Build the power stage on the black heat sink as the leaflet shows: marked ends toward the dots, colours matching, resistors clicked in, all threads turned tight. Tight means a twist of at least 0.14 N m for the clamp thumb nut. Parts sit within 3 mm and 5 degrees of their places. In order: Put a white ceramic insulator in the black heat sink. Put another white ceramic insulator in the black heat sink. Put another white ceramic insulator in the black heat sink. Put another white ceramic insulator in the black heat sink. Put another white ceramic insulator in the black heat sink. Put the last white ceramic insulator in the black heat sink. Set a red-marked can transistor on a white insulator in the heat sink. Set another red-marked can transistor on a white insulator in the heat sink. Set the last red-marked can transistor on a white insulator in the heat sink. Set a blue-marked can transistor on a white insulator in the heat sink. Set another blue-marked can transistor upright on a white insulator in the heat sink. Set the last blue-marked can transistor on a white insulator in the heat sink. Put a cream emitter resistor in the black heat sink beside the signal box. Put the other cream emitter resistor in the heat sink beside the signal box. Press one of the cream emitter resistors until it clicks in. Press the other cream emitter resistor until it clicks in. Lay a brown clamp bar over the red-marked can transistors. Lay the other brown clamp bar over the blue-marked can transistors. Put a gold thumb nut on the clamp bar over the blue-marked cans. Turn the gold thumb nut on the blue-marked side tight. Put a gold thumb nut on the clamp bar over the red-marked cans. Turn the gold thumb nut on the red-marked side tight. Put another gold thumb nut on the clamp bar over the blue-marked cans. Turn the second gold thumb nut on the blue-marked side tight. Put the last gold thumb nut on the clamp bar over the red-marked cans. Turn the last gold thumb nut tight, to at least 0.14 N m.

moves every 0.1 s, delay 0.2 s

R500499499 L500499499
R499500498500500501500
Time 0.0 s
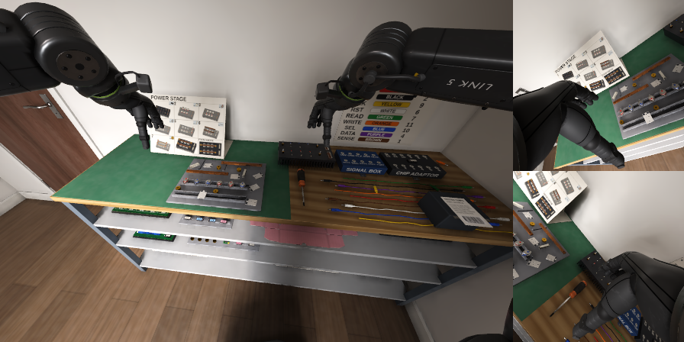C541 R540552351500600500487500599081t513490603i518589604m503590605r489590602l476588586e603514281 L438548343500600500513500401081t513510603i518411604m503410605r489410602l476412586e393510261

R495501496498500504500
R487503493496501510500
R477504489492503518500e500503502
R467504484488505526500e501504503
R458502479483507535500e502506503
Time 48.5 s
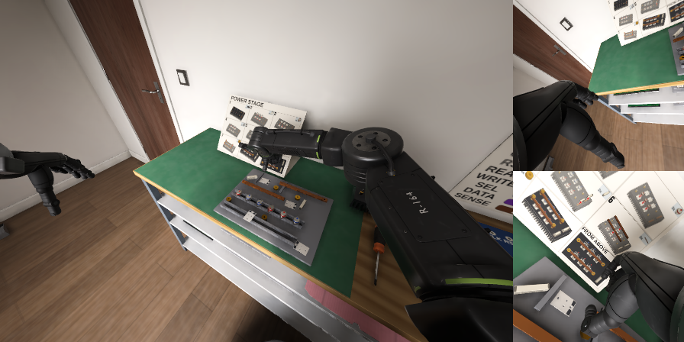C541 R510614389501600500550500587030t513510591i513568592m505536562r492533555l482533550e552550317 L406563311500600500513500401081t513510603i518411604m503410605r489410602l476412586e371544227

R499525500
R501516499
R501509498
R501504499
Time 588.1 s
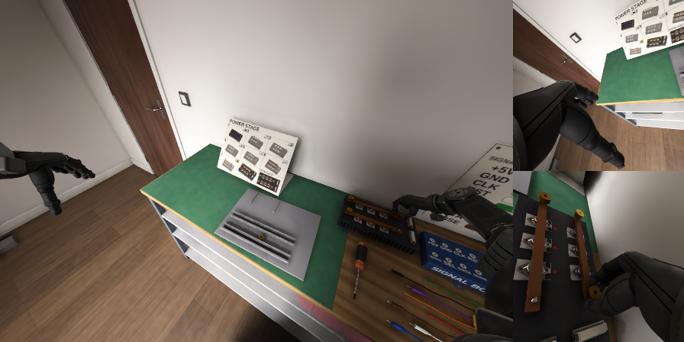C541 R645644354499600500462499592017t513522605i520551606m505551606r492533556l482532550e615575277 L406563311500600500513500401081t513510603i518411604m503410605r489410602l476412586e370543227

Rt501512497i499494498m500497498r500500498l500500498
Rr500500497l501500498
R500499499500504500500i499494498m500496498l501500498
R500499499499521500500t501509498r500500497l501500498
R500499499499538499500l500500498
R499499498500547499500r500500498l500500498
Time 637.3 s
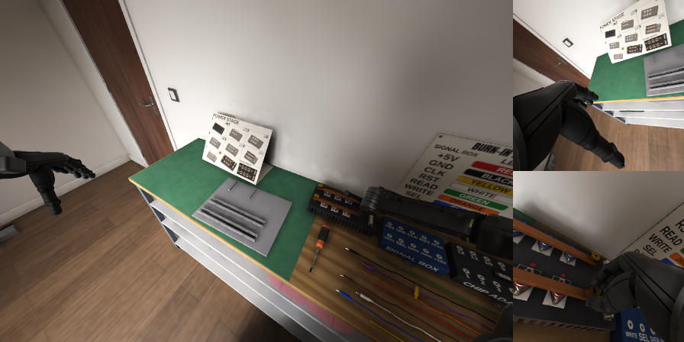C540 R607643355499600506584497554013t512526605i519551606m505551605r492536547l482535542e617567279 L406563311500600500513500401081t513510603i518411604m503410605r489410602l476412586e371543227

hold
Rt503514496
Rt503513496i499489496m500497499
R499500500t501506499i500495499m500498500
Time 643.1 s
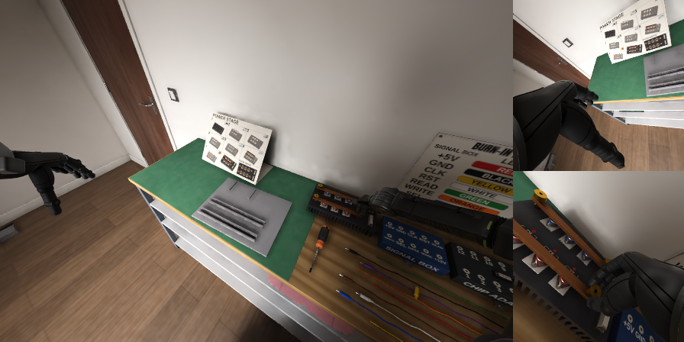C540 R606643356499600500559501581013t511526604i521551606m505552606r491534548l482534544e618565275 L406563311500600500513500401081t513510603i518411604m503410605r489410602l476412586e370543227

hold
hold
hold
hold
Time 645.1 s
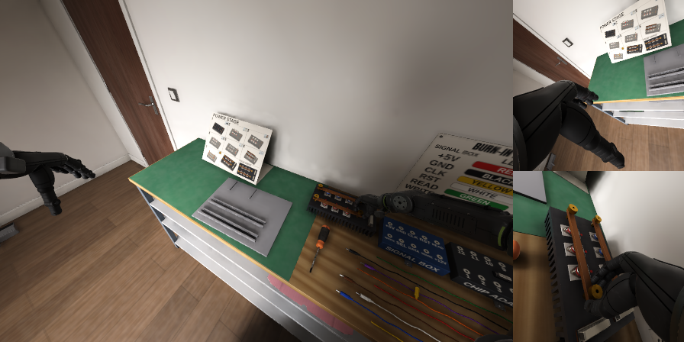C541 R607644355501600498463502593025t512521605i520558606m505558605r492534553l481533547e621563270 L406563311500600500513500401081t513510603i518411604m503410605r489410602l476412586e370543227

R498498500501439502500r500500502l501500501
R497497500502440502500l500500501
R497497499502457502500l500500501
Rl500500501
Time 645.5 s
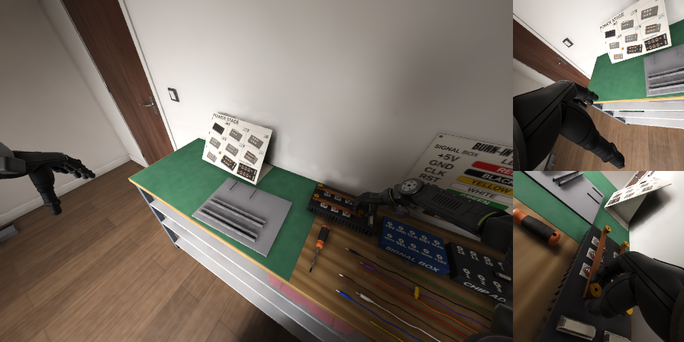C541 R607644356501600499414501551025t512521605i520558606m505558605r492534555l482533548e615570280 L406563311500600500513500401081t513510603i518411604m503410605r489410602l476412586e370543227

R499499498
Rl500500501
hold
Rt501501500i500497500m500499500
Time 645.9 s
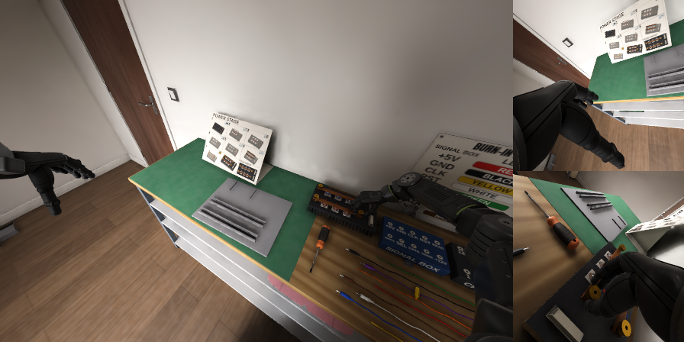C541 R606643355499600501406499534025t512521605i520558606m505558605r492534555l482533549e611572284 L406563311500600500513500401081t513510603i518411604m503410605r489410602l476412586e370543226

Rt501505500i500493500m500495500
Ri500493499m500495500
Rt500505500i500492499m500495500
Rt500499500i500493500m500495500
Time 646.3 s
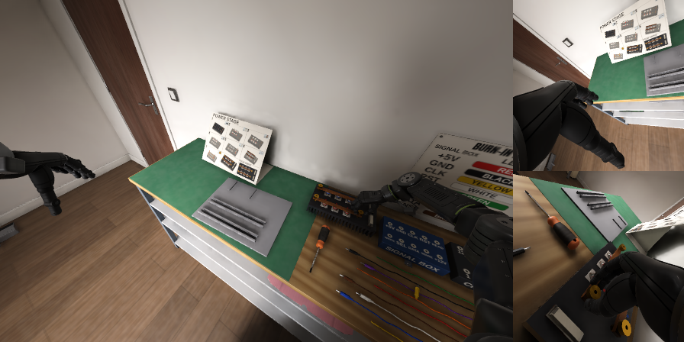C541 R606644355499600500406499534018t513523605i520553606m505554605r492534555l482533550e611572284 L406563311500600499513499401081t513510603i518411604m503410605r489410602l476412586e370543227

Ri500499500m500495500
Rt500504499i499498499m500499499
Rt501511497i499497498m500498498r500500499l501500499
Rt501514497i499495498m500497498r500500497l501500498
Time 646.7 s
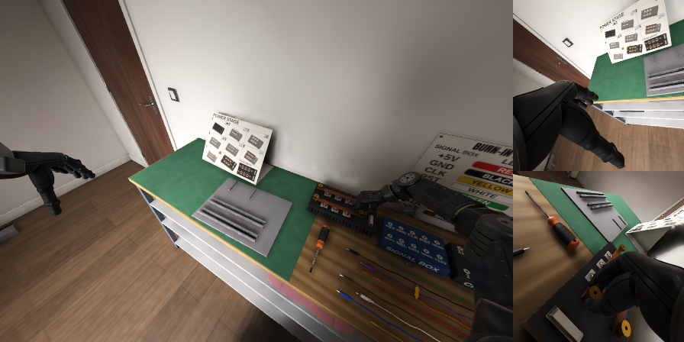C541 R606643356500600500406499534016t513522605i520551606m505551606r492534555l482533550e611572284 L406563311500600500513500401081t513510603i518411604m503410605r489410602l476412586e371543227

R500499499500515500500t501512497
R500499499500536499500t500510497i499494498m500495498l500500498e522485472
R500499499500552499500r500500498l500500498
R500499498500559500500t501511497r500500498
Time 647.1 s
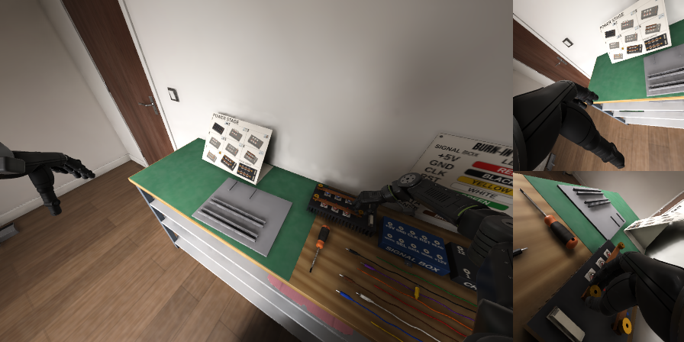C541 R606644356500600500412500548014t513525604i521551605m506552605r492534553l482533548e614571280 L406563311500600500513500401081t513510603i518411604m503410605r489410602l476412586e370543226

R500499499501557501500t501512497i498493498m499494498r500500498l500500498
R500499499502550501500t502513496m499493497r500500498
R499499499502544501500i498492497r500500498l500501498
R498499499502541501500r500501498
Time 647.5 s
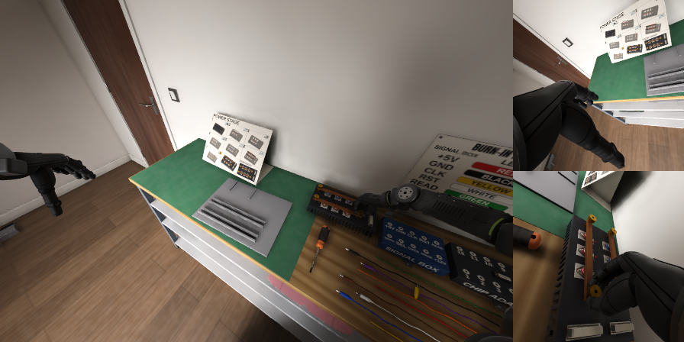C540 R607644356501600498460502592013t512526604i521551606m505552605r492533550l482533545e621564271 L406564311500600500513499401081t513510603i518411604m503410605r489410602l476412586e371543227

R498499499501544501500l500501498
R499499500501548501500
R500498500502554500500
R500498501502560499500t505511497m500492497r500501499l500501499
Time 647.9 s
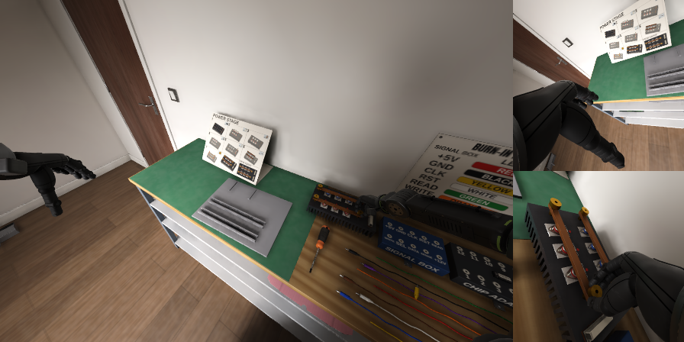C541 R606644355499600498509502600012t510527604i521550605m505553605r492534548l482535543e621563269 L406564311500600499513499401081t513510603i518411604m503410605r489410602l476412586e370543226

R500498501502565499500
R500498500501567499500e479514535
R499498500501556499500
R499498499500536499500t505513496r499501499
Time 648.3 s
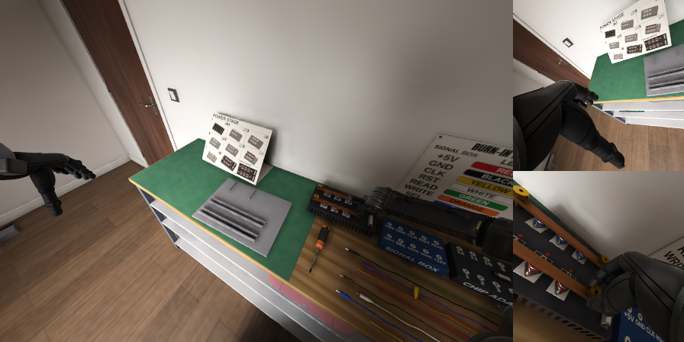C540 R606644356499600500572501570013t511526604i521550605m505552605r492535548l482535543e618567276 L406564311500600500513500401081t513510603i518411604m503410605r489410602l476412586e370543227

hold
R499498499
hold
hold
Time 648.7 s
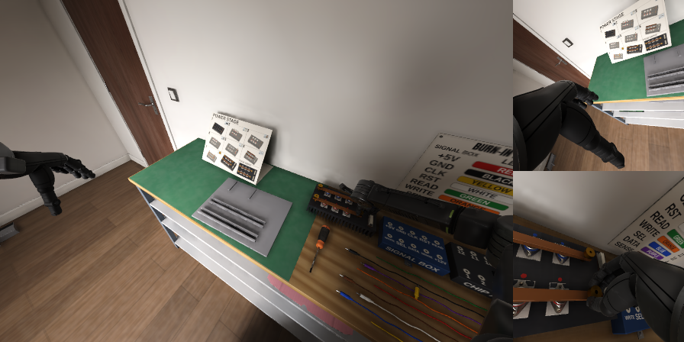C541 R606644356500600501590500544013t512526604i520550605m505552605r491536547l482536542e614568281 L406563311500600500513500401081t513510603i518411604m503410605r489410602l476412586e370543226

R499498499499499499500t504510498i498495499m500495498
R499498499499496500500t501503499i499498499m500498499
R499498499499486500500t500499500i500501500m500501500
R500499499500473500500m500501500
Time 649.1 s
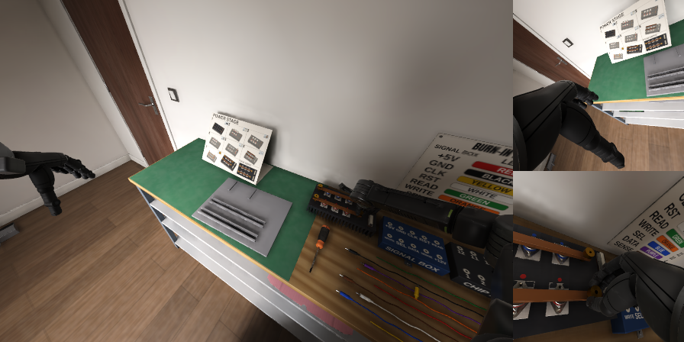C541 R606644356500600501589500546014t512526604i520551606m505553606r491536547l482536542e614568281 L406563311500600500513500401081t513510603i518411604m503410605r489410602l476412586e370543227

R500499499500455500500t500498500i500502500m500501500
R500500498500442500500t500498500i500503500m500502500
R501499498500437500500t500496500i500504500m500504500
R501500497500437500500
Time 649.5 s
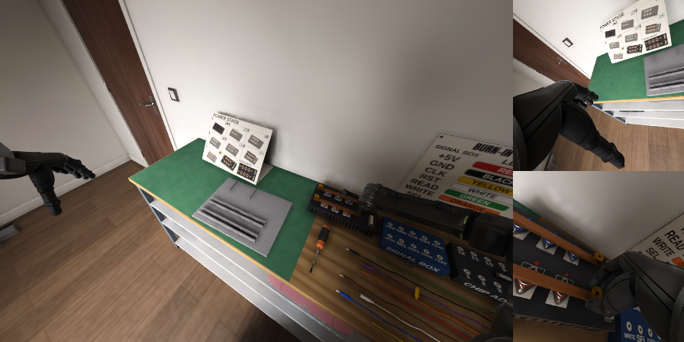C541 R606644356500600500561501579018t512523604i520553605m505555606r491536547l482536542e619566274 L406563311500600500513500401081t513510603i518411604m503410605r489410602l476412586e371543227

R501499498500443500500t500498500i500503500r500499501l500499501
R501498500501450500500i500503500l501498502
R502498501502456501500t501500500r500499505l501498505
R502498501502459501500r500499504l500499503
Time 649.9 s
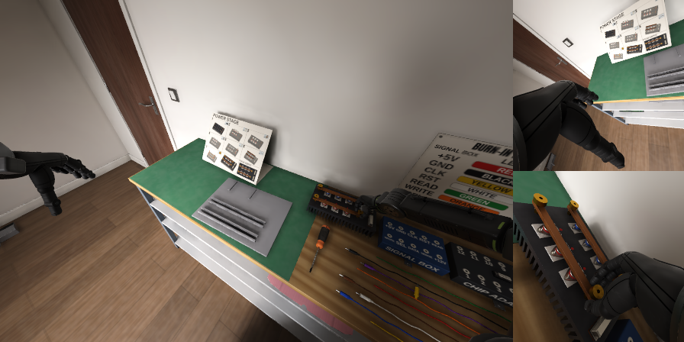C540 R606644355500600498497502600024t512521604i520557605m505558606r491535548l482535543e622563269 L406563311500600500513500401081t513510603i518411604m503410605r489410602l476412586e370543227

R502498501502456500500
R501498500501452500500m501500499r500498503l500500501
R499497500501446501500r500499503
R498498500501439502500l501500501
